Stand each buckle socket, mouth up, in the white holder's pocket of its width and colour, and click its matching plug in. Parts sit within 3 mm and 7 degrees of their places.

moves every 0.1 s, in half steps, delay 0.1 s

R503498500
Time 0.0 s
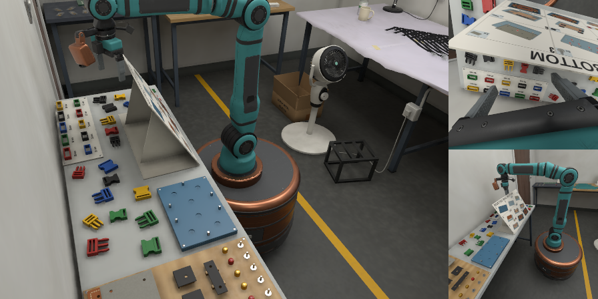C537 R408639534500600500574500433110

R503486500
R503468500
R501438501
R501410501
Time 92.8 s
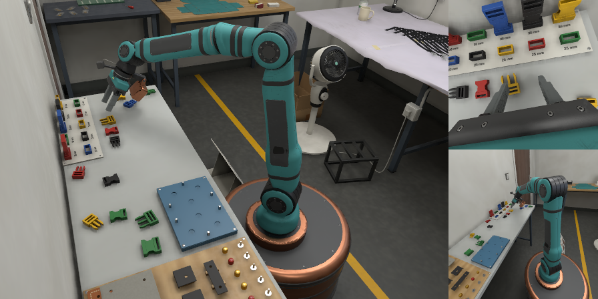C537 R393684553452585476455499589061

R525526460
R511516476
hold
R504500496
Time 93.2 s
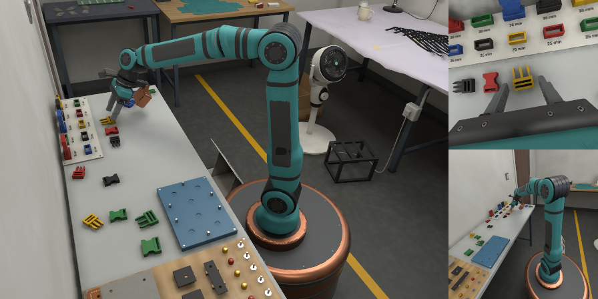C537 R397688547456587478454500589061

hold
hold
hold
R503514500
R503530500
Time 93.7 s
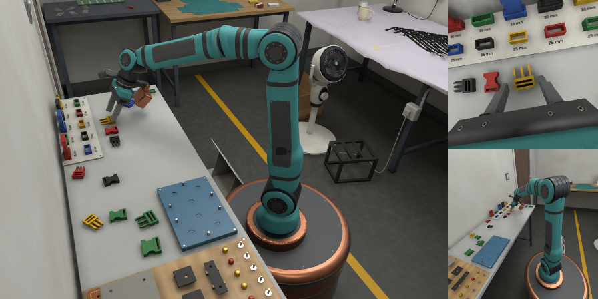C537 R397689546457587478454500589061

R503532500
R503522500
R503510500
R503504500500500500460
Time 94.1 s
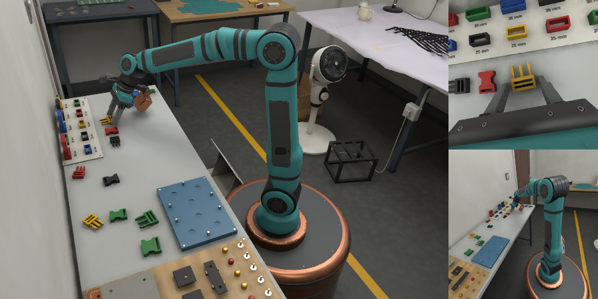C537 R397693546457587478454500589061

R503500500500500500460
R503498500500500500460
R503498500500500500490
R501496501501498499490
R497484503502492496490
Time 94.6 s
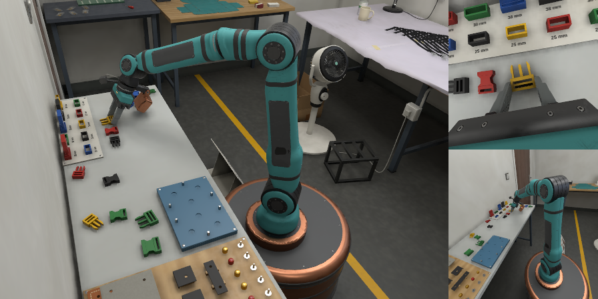C537 R397694546457587478454500589047

R491472505505482490500
R476462509512460483500
R461460514521438475500
R447462520529416470500
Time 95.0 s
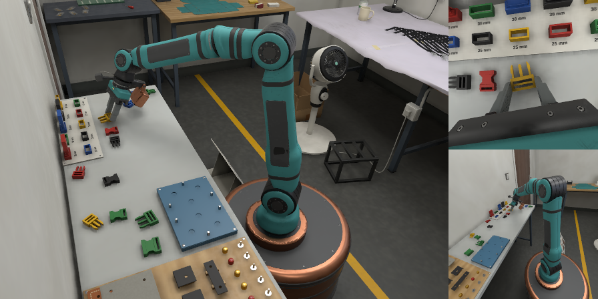C537 R395690547465590476443499582047

R440464524536404466500
R435466528543398470500
R435466528549396476500
R435468528551396485500
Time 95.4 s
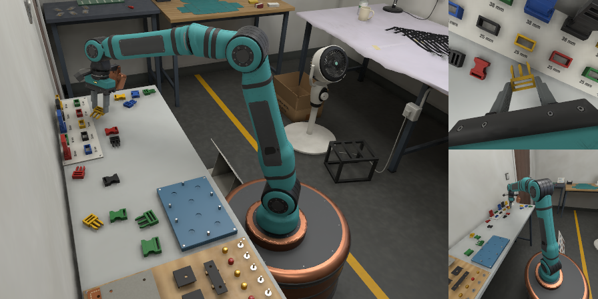C537 R385685551492598484410499543047

R434468526554396490500
R433468528555396500500
R433470528555396506500
R434470526553396516500
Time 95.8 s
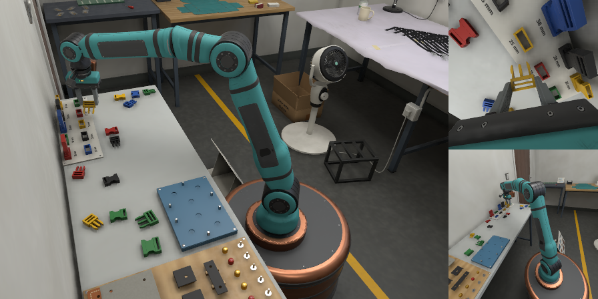C537 R374680555498599511401500487047

R434470526552394523500
R433470525547394533500
R434472526543394537500
R437474526534400542500
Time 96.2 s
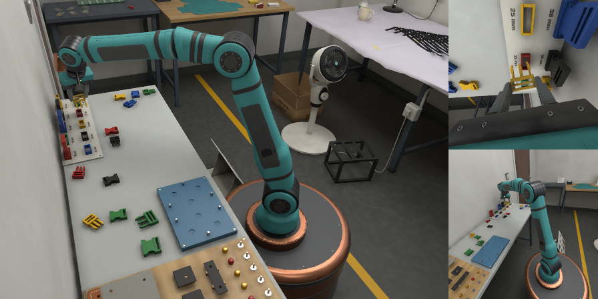C537 R363676559474592530424500435047

R441476525528406545500
R448478521521416543500
R456480520514426539500
R461480517509434536500
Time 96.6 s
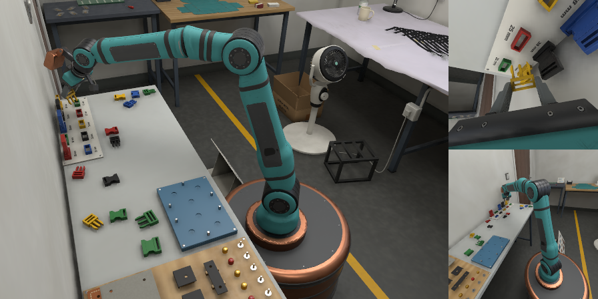C537 R353674562442579521467500406047

R464482517505442534500
R467484517502444534500
R467484517499446531500
R468486519499446531500
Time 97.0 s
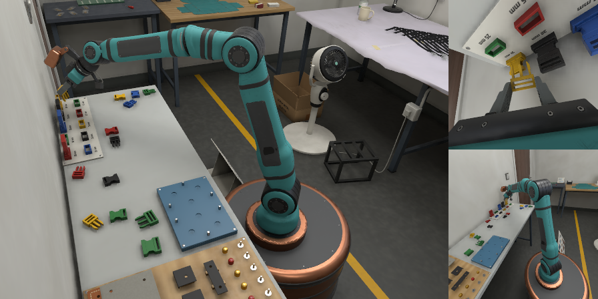C537 R347672564426567501499500400047

R466486516496446531500
R468488516495448530500
R473488512494454525500
R480494511494464520500
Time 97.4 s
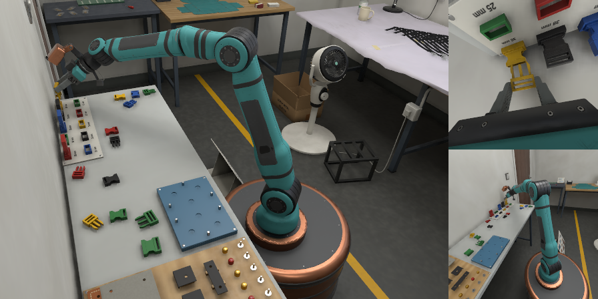C537 R342670567420555477527500404047

R489494505497476514500
hold
R500496500
R501496501499500501500
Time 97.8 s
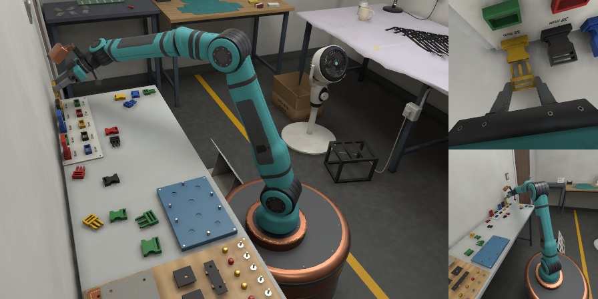C537 R339670568420549465540500408047

hold
hold
R503502500500500500500
R504508502501498499500
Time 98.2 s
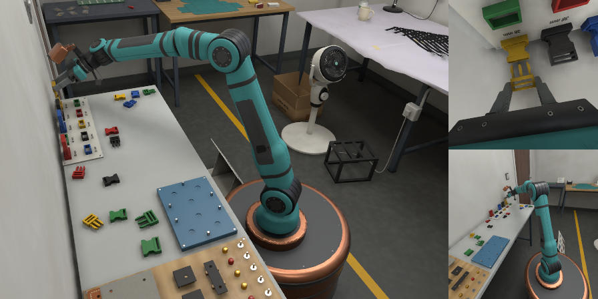C537 R339670568420548465540500408047

R503514500
R503518500
R503514500
R503508500
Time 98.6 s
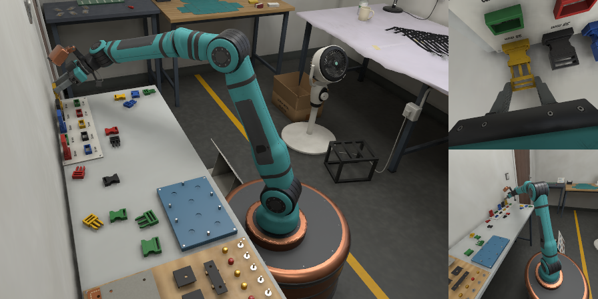C537 R339673568420549465541500409047

hold
hold
hold
R503512500
R503528500
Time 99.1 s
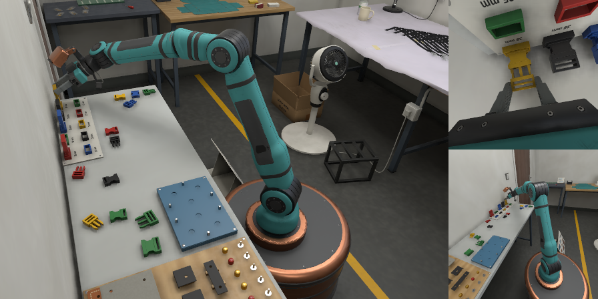C537 R339674568420549465541500409047

R503540500
R503540500
R503526500
R503514500
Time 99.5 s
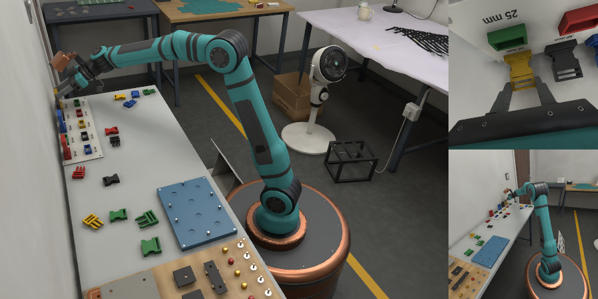C537 R339679568420549465540500409047

R500502500
R500490500
R500486500502500496500
hold
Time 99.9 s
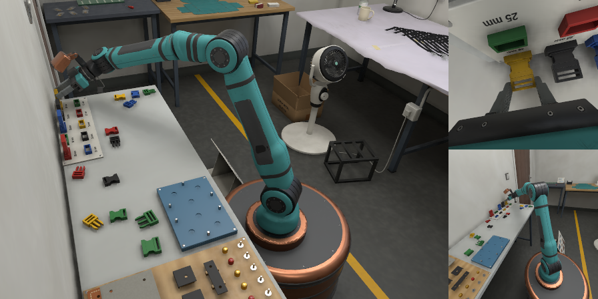C537 R339679568420548465541500409047

hold
hold
hold
hold
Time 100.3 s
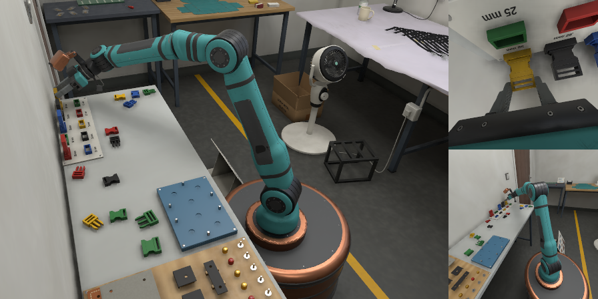C537 R339678568420549465540500409047

R503502500
R503508500
hold
R503504500500500500511
R503500500
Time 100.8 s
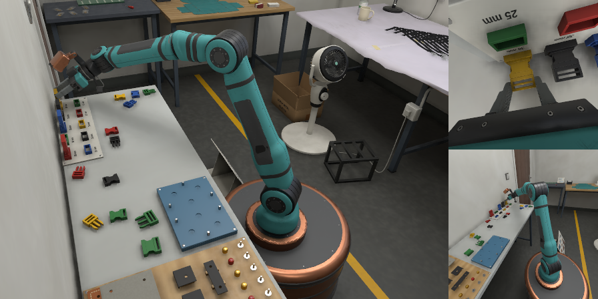C537 R339679568420549465540500409047

hold
hold
R506494500
R511476503
R525458504501500499500
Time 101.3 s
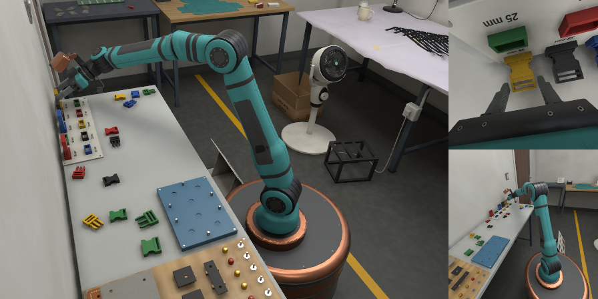C537 R339679568420549465540500409058

R564456495506500483500
R602470480515500467500
R637490462521500447500
R654506445529502434500
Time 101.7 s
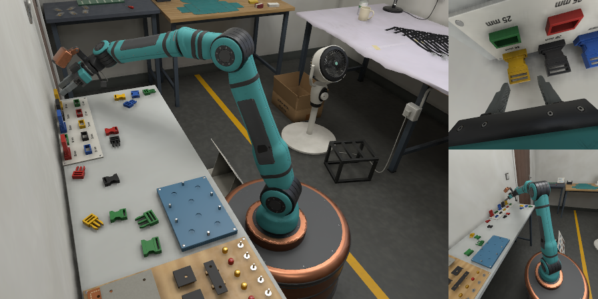C537 R347674567424555466541500409058

R658518434532502426500
R655524423535502420490
R646530412535502415500
R635532404538502412500
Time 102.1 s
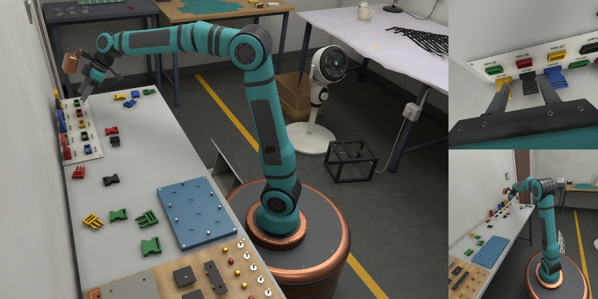C537 R370676558449583477540500408055

R621536395538502409500
R605536390538502409500
R583536392535502418500
R562534400531502427500
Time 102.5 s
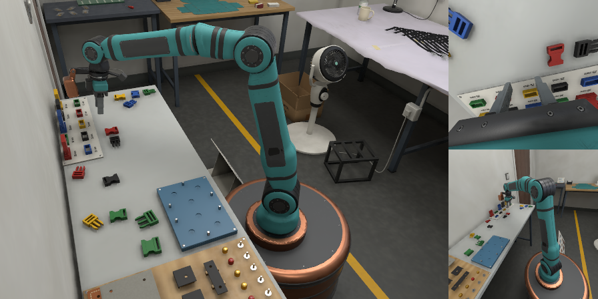C537 R390682542493600496539500408048

R539530419524500444500
R525526438517500459500
R513518461509500475500
hold
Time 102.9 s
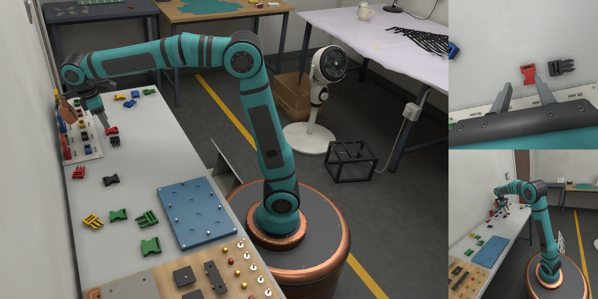C537 R398688529526596512539501408048

hold
hold
hold
hold
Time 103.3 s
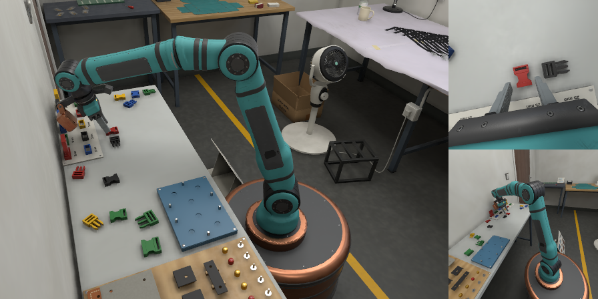C537 R398689526532594513539500408048

hold
R503514500
R503530500
R503532500
R503524500
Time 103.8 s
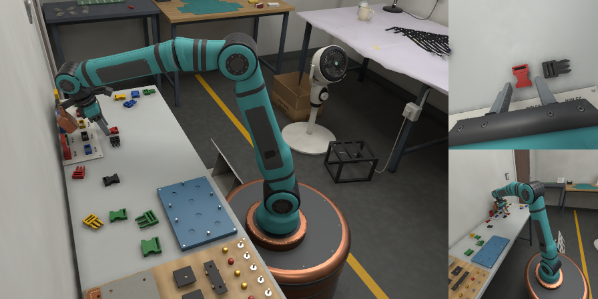C537 R398692526532594513539500408048

hold
R501502499500500500460
R501498499500500500460
R501498499500500500462
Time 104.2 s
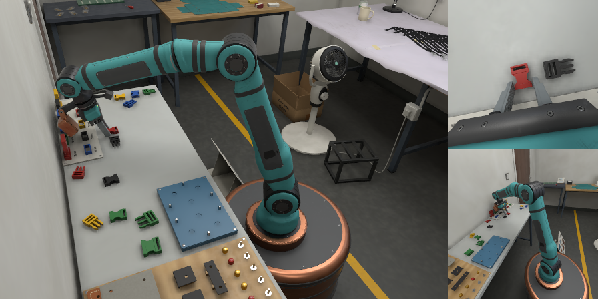C537 R398694526532594513538500408033

hold
R500494503500498503500
R493482510497496511500
R480468519494494525500
R459454536486492549500
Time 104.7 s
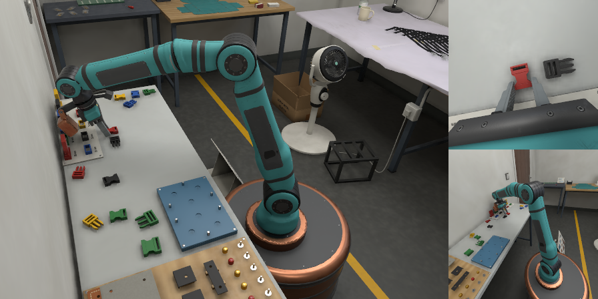C537 R398694526531594513539500408033

R439448552478490573500
R420448567472488593500
R410450574467488605500
R410456574467490605500
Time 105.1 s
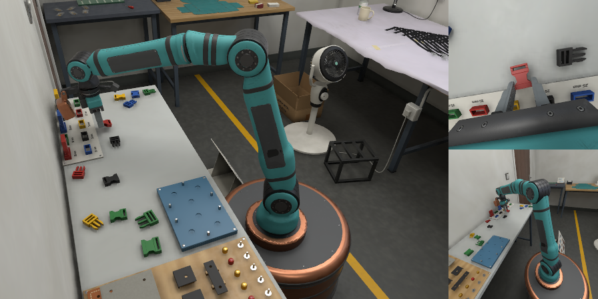C537 R389687533499600503543503410033

R414460572467492599500
R423466570469496590500
R432472564471498580500
R440478559471500571500
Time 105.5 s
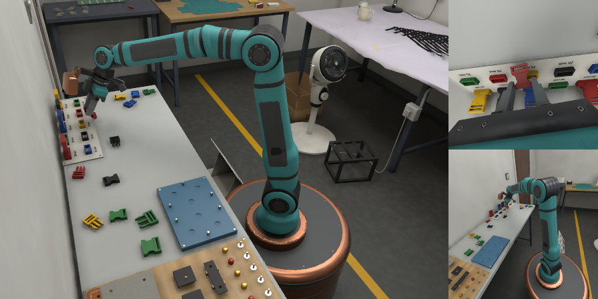C537 R375682543450585483545509411033

R447484552473500561500
R455488545476500553500
R465494536480502540500
R475500526485502531500
